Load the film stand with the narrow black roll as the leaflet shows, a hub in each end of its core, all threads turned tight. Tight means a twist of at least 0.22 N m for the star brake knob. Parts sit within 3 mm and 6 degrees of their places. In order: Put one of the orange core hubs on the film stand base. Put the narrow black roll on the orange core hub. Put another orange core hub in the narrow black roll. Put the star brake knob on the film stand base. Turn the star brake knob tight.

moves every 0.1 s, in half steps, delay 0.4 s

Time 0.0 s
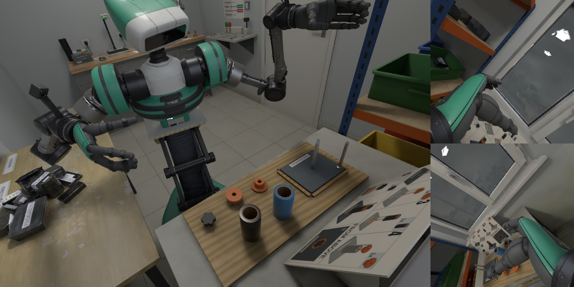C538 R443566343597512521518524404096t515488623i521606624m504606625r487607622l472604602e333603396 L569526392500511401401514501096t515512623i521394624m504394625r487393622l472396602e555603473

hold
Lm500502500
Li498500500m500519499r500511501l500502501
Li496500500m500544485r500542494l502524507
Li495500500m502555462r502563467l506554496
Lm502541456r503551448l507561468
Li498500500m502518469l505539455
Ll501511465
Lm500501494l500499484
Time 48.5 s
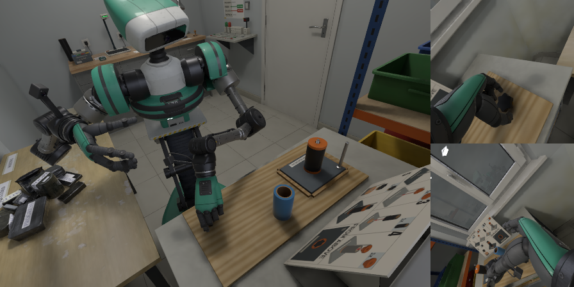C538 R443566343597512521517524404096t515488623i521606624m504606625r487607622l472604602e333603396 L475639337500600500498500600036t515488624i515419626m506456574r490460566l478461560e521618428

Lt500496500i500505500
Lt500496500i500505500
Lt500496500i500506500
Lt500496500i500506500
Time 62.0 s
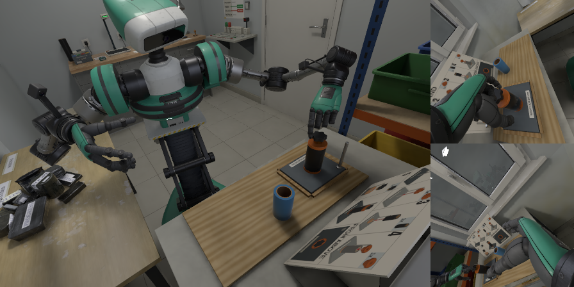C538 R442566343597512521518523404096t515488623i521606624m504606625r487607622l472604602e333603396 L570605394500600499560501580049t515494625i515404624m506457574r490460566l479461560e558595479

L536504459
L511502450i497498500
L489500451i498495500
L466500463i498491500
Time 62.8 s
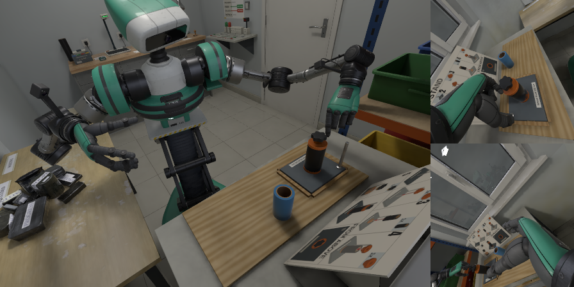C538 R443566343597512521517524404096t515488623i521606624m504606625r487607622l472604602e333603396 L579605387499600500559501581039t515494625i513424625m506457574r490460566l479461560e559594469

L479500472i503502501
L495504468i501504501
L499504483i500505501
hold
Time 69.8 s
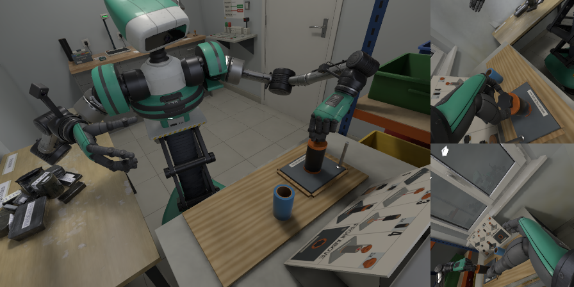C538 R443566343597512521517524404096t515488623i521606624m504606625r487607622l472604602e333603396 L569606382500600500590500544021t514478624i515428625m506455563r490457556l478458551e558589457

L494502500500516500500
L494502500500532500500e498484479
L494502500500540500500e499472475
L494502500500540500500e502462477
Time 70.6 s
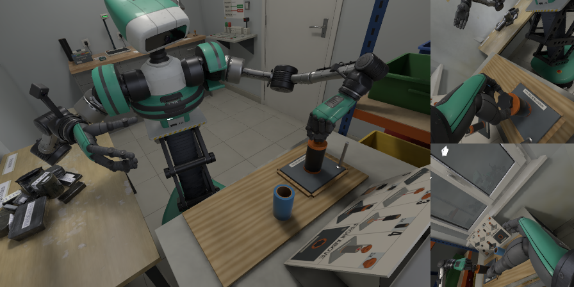C538 R443566343597512521517524404096t515488623i521606624m504606625r487607622l472604602e333603396 L569606382500600500598500521022t514478624i515428625m506455563r490457556l478458551e558585453

L494502500500540500500e492444479
L496502502500538500500e489444476
L496502502500540500500e485448475
L496502502500538500500e482452478
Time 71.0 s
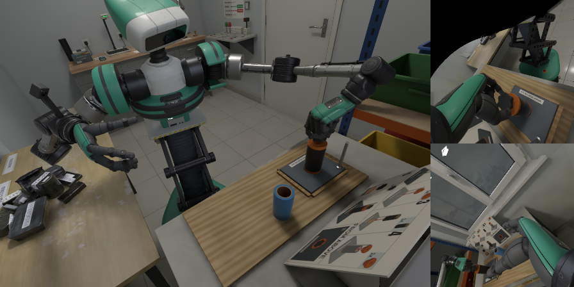C538 R443566343597512521517524404096t515488623i521606624m504606625r487607622l472604602e333603396 L568606382500600500599500490022t515479624i515430625m506455563r490457556l478458551e558571448

L496502502501524501500
hold
L496502502
hold
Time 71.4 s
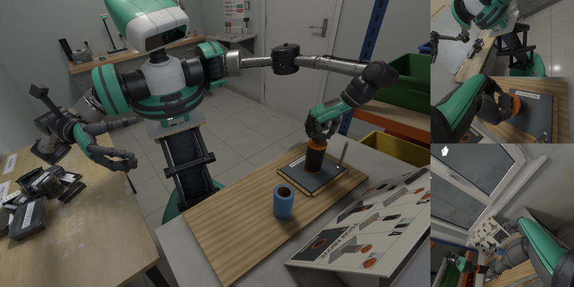C538 R443566343597512521517524404096t515488623i521606624m504606625r487607622l472604602e333603396 L568606382501600499593499463022t516480624i514430625m506455563r490457556l478458551e555560443

L499498501500500500500
Lt500473493
hold
hold
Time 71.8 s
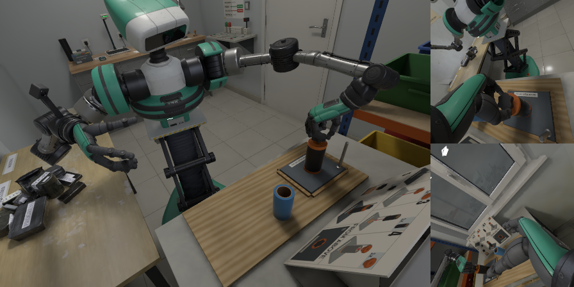C538 R443566343597512521517524404096t515488623i521606624m504606625r487607622l472604602e333603396 L569606382501600499590499457022t516479624i514429625m506455563r490457556l478458551e554559442

L499498501500500500500
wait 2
Lt501474492i504521494
Lt501475493i504520495
Lt500488498i501510498
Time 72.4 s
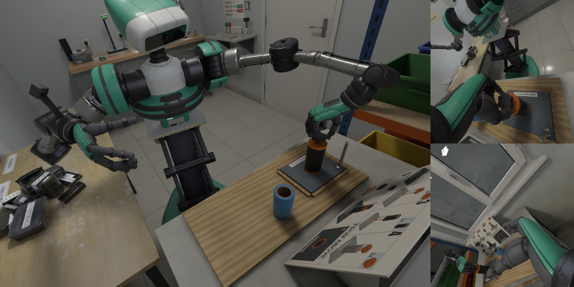C538 R443566343597512521517524404096t515488623i521606624m504606625r487607622l472604602e333603396 L569606382501600499590499457022t515479624i514429625m506455563r490457556l478458551e554559442

Lt501500500i499500500
Lt501501500i499499500
Lt501501500i500498500
Lt501501500i500498500
L500500500t501502500i500497500
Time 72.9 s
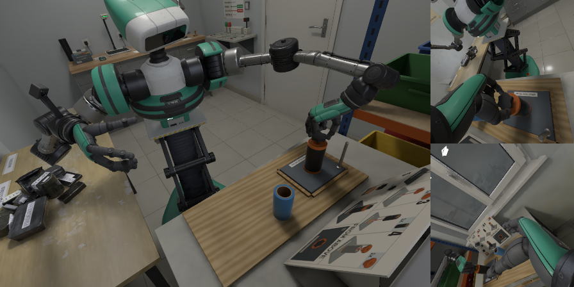C538 R443566343597512521517524404096t515488623i521606624m504606625r487607622l472604602e333603396 L569606382501600499590499457023t514480625i515428625m506455563r490457556l478458551e555559442

Lt500508500i500492500m500501505r500500503l500501501
Lt500507500i500493500m500501506r500502506l501502505
Lt500504500m500500506r500501504l500502504
Lm500500506r500502505l501501506
Lm500501505r500501504
Lm500501504r500502503l501500504
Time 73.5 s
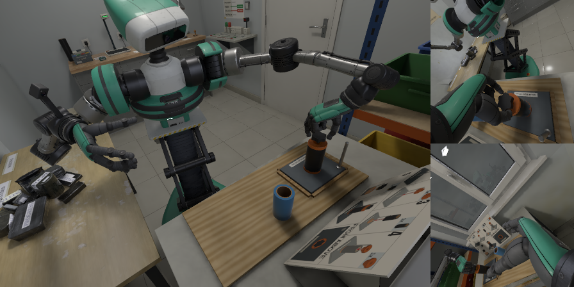C538 R443566343597512521518524404096t515488623i521606624m504606625r487607622l472604602e333603396 L568606382501600499590499457033t515486625i515421625m506456565r490457557l478459551e554559442

Lr500500502l500500502
Lm500500501r500500502
hold
L500500500500476500500
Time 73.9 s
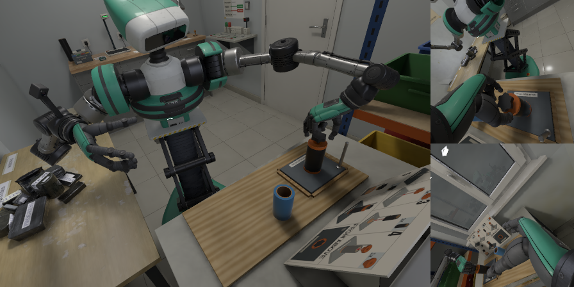C538 R443566343597512521518524404096t515488623i521606624m504606625r487607622l472604602e333603396 L568606382501600499590499457036t515488625i514419625m506456573r490459564l479461558e554559442

L497502500500440500500
L500502503501412501500
L502500504499404501500e533504591
L503498503499402501500
L501498501497402500500i501501500
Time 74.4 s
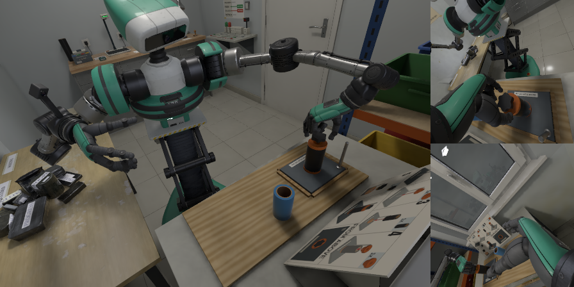C538 R443566343597512521518524404096t515488623i521606624m504606625r487607622l472604602e333603396 L568606382501600500595499468036t515488625i514419625m506457574r490460566l478461559e556560446

L500496500497424500500t500495500i501505500
L499496501499462501500
Li500505500
Lt500496500i500505500
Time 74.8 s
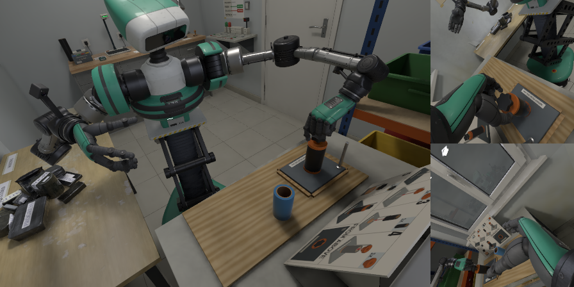C538 R443566343597512521518524404096t515488623i521606624m504606625r487607622l472604602e333603396 L569606382500600501594499534036t515488625i515419625m506457574r490460566l478461559e562562465

Lt500496500i500505500
L500500500t500496500i500505500
Lt500495500i499500500
Lt499500500i500501500
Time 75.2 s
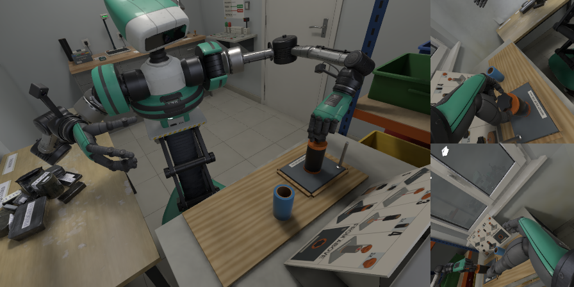C538 R443566343597512521518524404096t515488623i521606624m504606625r487607622l472604602e333603396 L568606382500600500583500556028t515484625i515424625m506457574r490460566l478461559e562562470

Lt500491498i501510498m500500499r500500499l500500499
Lt501482495i502520495m500500497r500500497l501500497
Lt502476493i503525492
Li503524493m500500497r500500497
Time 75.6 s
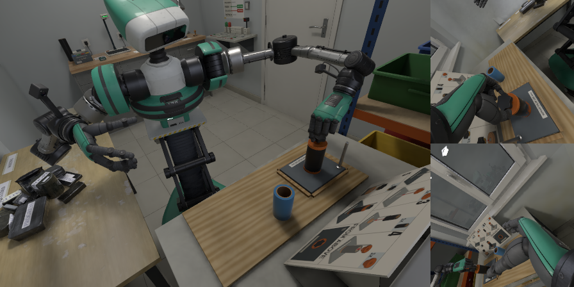C538 R443566343597512521518524404096t515488623i521606624m504606625r487607622l472604602e333603396 L568606382500600500583500556022t515479624i515427625m506457573r490460565l478461559e562562470

Lt502476494i504524493m500500497r500500497l501500498
Lm500500497l500500498
Lm500500497r500500497l500500498
Lm500500497r500500497l500500498
hold
Lm500500497r500499497l500499498
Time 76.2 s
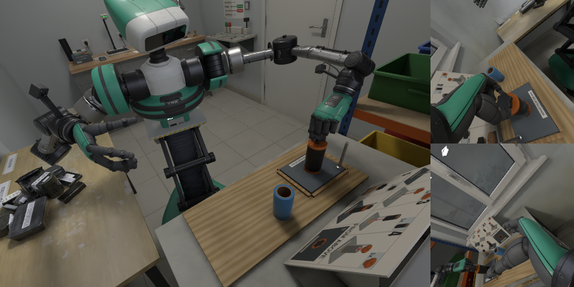C538 R443566343597512521517524404096t515488623i521606624m504606625r487607622l472604602e333603396 L568606382500600500583500556021t515478624i516428625m506456569r490460562l479461556e562562470

hold
L500498503
Lm500499498r499499499l500499499
hold
hold
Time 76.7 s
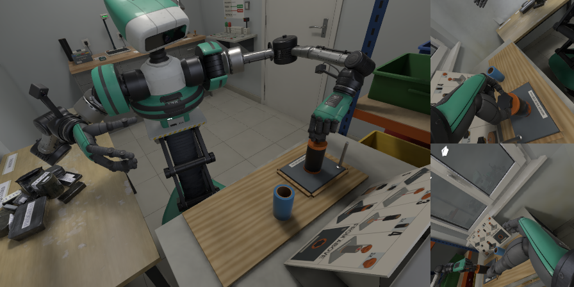C538 R443566343597512521517524404096t515488623i521606624m504606625r487607622l472604602e333603396 L568606382500600500583500556021t515478624i517428625m506456566r490460558l479460553e562562470

L499498501500516500500t503476494r500498499e498490487
L499498501500532500500
L499498501500538500500
L497498503500538500500
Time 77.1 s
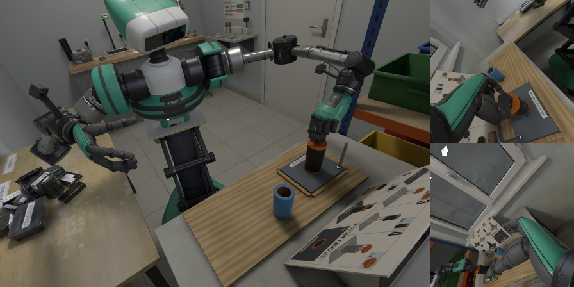C538 R443566343597512521517524404096t515488623i521606624m504606625r487607622l472604602e333603396 L568606382500600500583500556021t515478624i517428625m506455563r490458556l478459551e562562470

L497498503500540500500
L497498503500540500500
L497498503500538500500
L497498503501538499500
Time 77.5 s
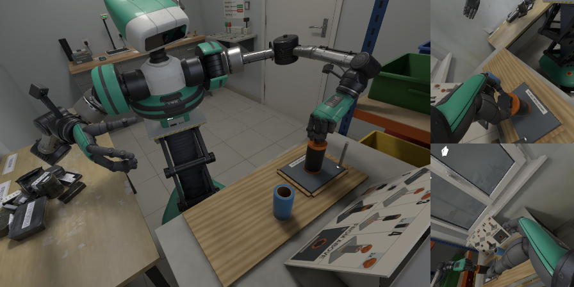C538 R443566343597512521517524404096t515488623i521606624m504606625r487607622l472604602e333603396 L568606382500600500594500535021t515478624i516428625m506455563r490457556l478459551e561561464

L497498503501540499500
L496498502500540500500e487492461
L496498504501540501500
L496498504501540501500
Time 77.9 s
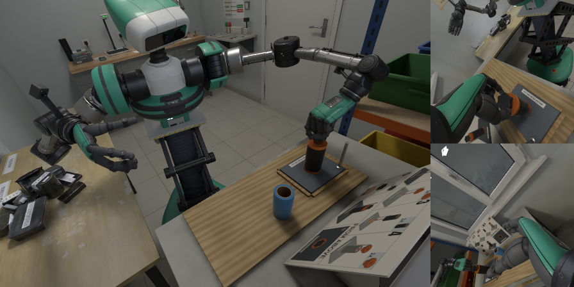C538 R443566343597512521517524404096t515488623i521606624m504606625r487607622l472604602e333603396 L568606382500600499600500508022t515479624i516429625m506455563r490457556l478459551e560561456

L496498504501540499500
L496498504501536499500t504474493i502522494
L496498504500524500500
hold
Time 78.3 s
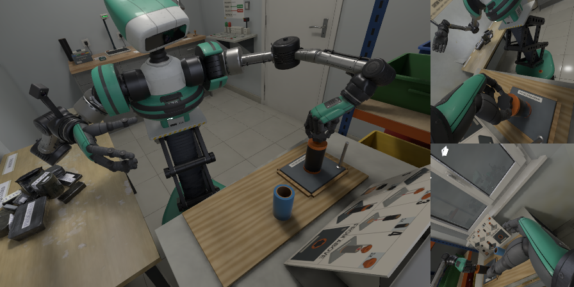C538 R443566343597512521517524404096t515488623i521606624m504606625r487607622l472604602e333603396 L568606382500600499598500480022t516480625i516430625m506455563r490457556l478459551e557560448

Lt500474493
hold
L499498501500500500500
hold
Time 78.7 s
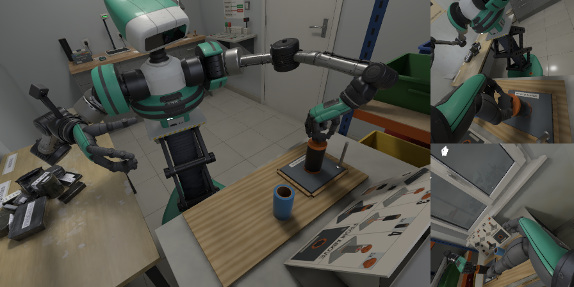C538 R443566343597512521517524404096t515488623i521606624m504606625r487607622l472604602e333603396 L568606382500600499593500463022t518480625i515430625m506455563r490457556l478459551e556560444

hold
hold
L499498501
Lt498474493
hold
